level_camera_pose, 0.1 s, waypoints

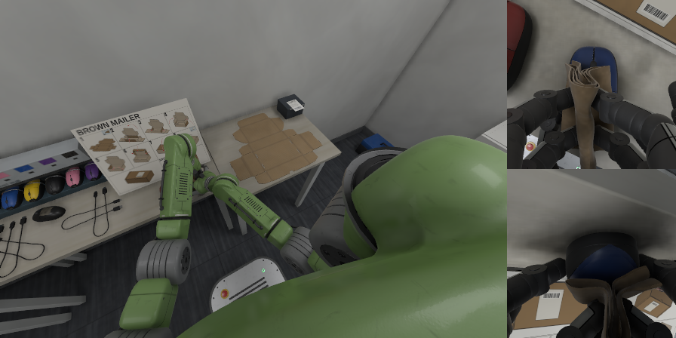R -265 679 398, -68 57 45, -55 0 -83, 50, tips 18 -25 144, 18 41 148, -18 95 135, -18 -71 146. L -266 653 389, -17 97 15, 60 -1 80, 2, tips 19 1 147, 18 -16 146, -18 -12 147, -18 6 147. Base. Camera 1490, 0 83 56, 100 0 0
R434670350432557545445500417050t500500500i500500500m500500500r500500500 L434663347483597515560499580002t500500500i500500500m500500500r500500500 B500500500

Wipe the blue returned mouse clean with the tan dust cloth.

R433670350432557545445500417035t500514495i500478497m500499500 L435664347483597514560499580000t499478487i500531484m500532482r500469480
